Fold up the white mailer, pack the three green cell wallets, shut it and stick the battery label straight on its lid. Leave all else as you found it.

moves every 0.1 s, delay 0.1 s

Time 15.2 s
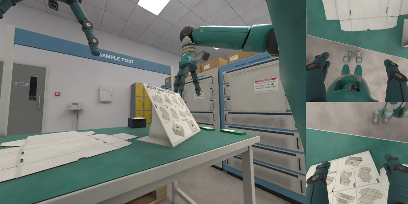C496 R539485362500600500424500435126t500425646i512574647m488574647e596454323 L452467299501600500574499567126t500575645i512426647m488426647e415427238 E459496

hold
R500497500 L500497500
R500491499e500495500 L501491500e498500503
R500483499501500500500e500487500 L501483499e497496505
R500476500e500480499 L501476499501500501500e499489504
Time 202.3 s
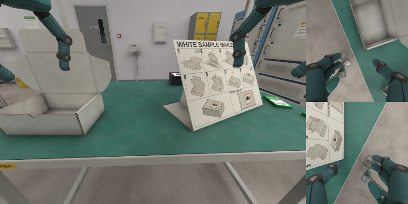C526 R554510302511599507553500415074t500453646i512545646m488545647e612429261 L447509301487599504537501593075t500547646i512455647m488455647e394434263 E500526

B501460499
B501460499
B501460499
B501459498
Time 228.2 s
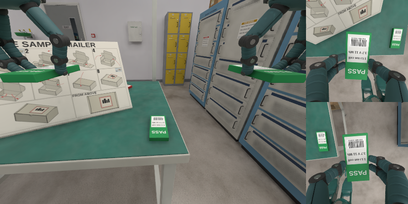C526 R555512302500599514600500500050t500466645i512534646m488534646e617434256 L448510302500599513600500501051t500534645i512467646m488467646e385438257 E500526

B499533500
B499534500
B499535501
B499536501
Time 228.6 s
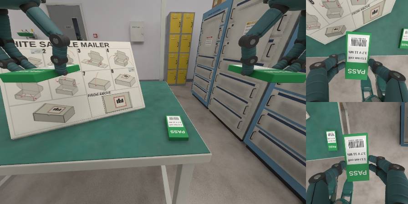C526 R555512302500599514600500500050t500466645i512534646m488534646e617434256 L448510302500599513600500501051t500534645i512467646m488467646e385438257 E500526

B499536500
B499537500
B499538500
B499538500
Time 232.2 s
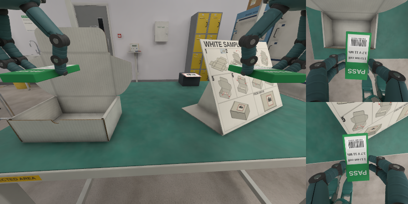C526 R555512302500599514600500500050t500466645i512534646m488534646e617434256 L448510302500599513600500501051t500534645i512467646m488467646e385438257 E500526

B499532500
B499531501
B499531501
B499530500
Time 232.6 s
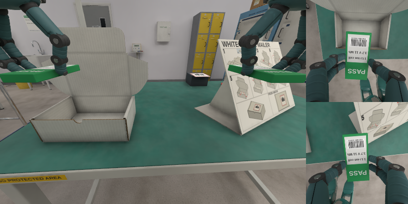C526 R555512302500599514600500500050t500466645i512534646m488534646e617434256 L448510302500599513600500501051t500534645i512467646m488467646e385438257 E500526

B499529500
B500527500
B500526500
B499525500
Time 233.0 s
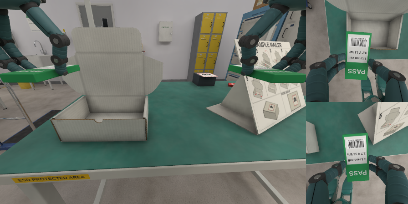C526 R555512302500599514600500500050t500466645i512534646m488534646e617434256 L448510302500599513600500501051t500534645i512467646m488467646e385438257 E500526

B499524500
B499523501
B500522501
B500521500
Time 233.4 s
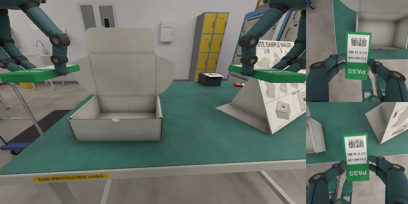C526 R555512302500599514600500500050t500466645i512534646m488534646e617434256 L448510302500599513600500501051t500534645i512467646m488467646e385438257 E500526

B500520500
B499518500
B499517500
B500515500
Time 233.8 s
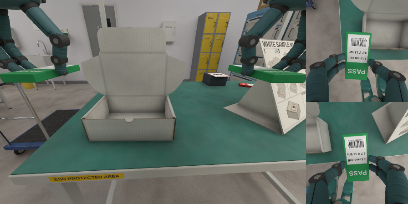C526 R555512302500599514600500500050t500466645i512534646m488534646e617434256 L448510302500599513600500501051t500534645i512467646m488467646e385438257 E500526

B500514500
B500513500
B500512500
B500510500
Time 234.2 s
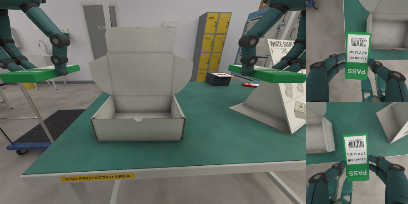C526 R555512302500599514600500500050t500466645i512534646m488534646e617434256 L448510302500599513600500501051t500534645i512467646m488467646e385438257 E500526

B499509500
B499508500
B500506500
B500505500
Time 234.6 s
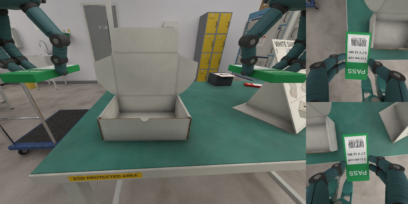C526 R555512302500599514600500500050t500466645i512534646m488534646e617434256 L448510302500599514600500501051t500534645i512467646m488467646e385438257 E500526

hold
Lt500485497i500516496 B500502500
hold
hold
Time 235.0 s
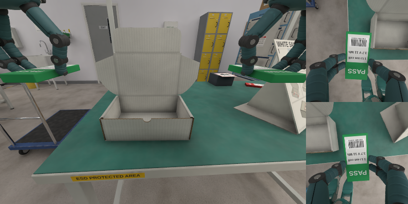C526 R555512302500599514600500500050t500466645i512534646m488534646e617434256 L448510302500599513600500501051t500535645i512467646m488467646e385438257 E500526

R488502504
R476505508
R462508512
R452509516500499500500
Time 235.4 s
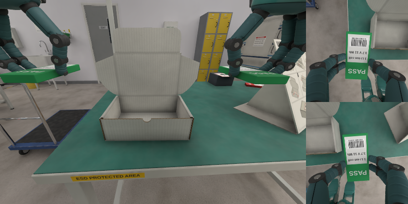C526 R546514305500599514600500500050t500466645i512534646m488534646e609434264 L448510302500599513600500501051t500535645i512467646m488467646e385438257 E500526

R444511518e451501537
R440512519e446504535
R439512519e443507531
R439511519500499501500e443511526
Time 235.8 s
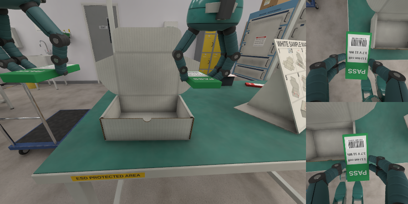C526 R521519313501599513600499501050t500466645i512534646m488534646e587436279 L448510302500599513600500501051t500535645i512467646m488467646e385438257 E500526

R441512519e445514521
R447513518e449515515
R463517516e462517511
R479520513
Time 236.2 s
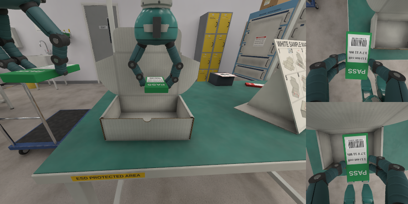C526 R499525321500599513600500502050t500466645i512534646m488534646e565443286 L448510302500599514600500501051t500535645i512467646m488467646e385438257 E500526

R492515508
hold
hold
hold
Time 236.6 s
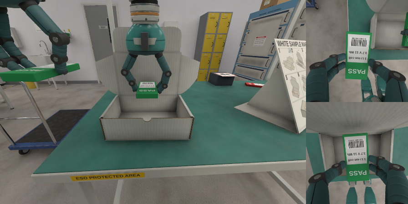C526 R497528323500599514600500502050t500466645i512534646m488534646e562445287 L448509302500599514600500501051t500535645i512467646m488467646e385438257 E500526

R501512500
R501525501
R501536501
R501540501
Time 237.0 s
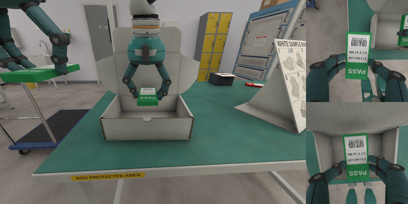C526 R497538323500599514600500502050t500466645i512534646m488534646e561451289 L448510302500599513600500501051t500535645i512467646m488467646e385438257 E500526

R501542500
R500540500501500500500
R500532500
R500522500
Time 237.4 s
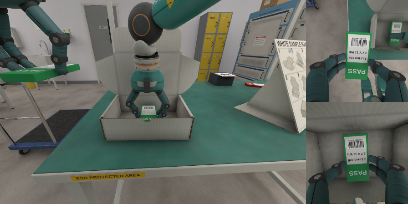C526 R497554323500599514600500502050t500466645i512534646m488534646e559461290 L448509302500599513600500501051t500535645i512467646m488467646e385438257 E500526

R500514500
R500509500
R500505500
hold
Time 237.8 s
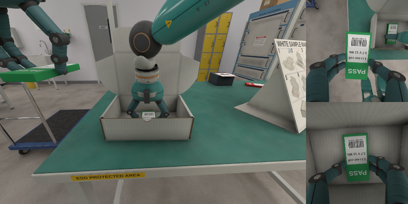C526 R497558323500599514600500502050t500466645i512534646m488534646e558464290 L448509302500599514600500501051t500535645i512467646m488467646e385438257 E500526

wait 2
R500502500t500512498i500489498m500490498
R500500500t500504500i500496500m500496500
R500494499t500499500i500501500m500501500
R500486499t500498500i500502500m500502500
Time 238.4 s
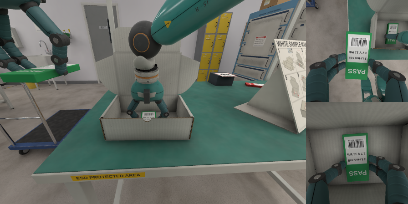C526 R497558323500599514600500502052t500465646i512534647m488534646e558463290 L448510302500599513600500501051t500535645i512467646m488467646e385438258 E500526

R500472499t500497500i500503500m500503500
R500460497t500497500i500504500m500504500e506472496
R501449496t500490500i500510500m500509500e508465494
R505444494
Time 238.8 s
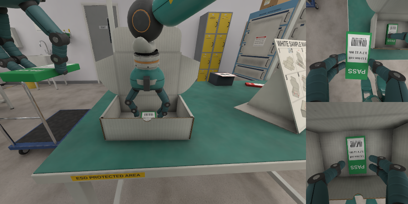C526 R497545322500599515600500502059t500462646i512538647m488538646e561452289 L448509302500599514600500501051t500535645i512467646m488467646e385438257 E500526

R523451489i500506500
R543461484 L502500501
R559474480 L513502505
R566483478499501500500e562481475 L526506510
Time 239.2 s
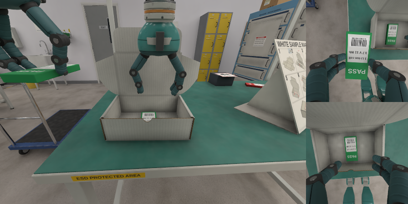C526 R510525317499599515600500502074t500454646i512545647m488545646e580440283 L448510303500599513600500501051t500535645i512467646m488467646e387438259 E500526

R569487478e562485469 L540511516500499500500
R568487478499501499500e560490464 L550513520
R563488479e554495462 L558514523
R555490482e546497462 L562515524
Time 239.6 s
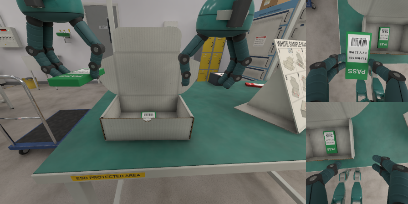C526 R538519308500599514600500501074t500454646i512545647m488545646e606435267 L466515310499599513600500501051t500535645i512467646m488467646e404440274 E500526

R543493486 L561517524501499500500
R531494490 L556516523
R516498494 L539520520
R505499498500501500500 L522522516
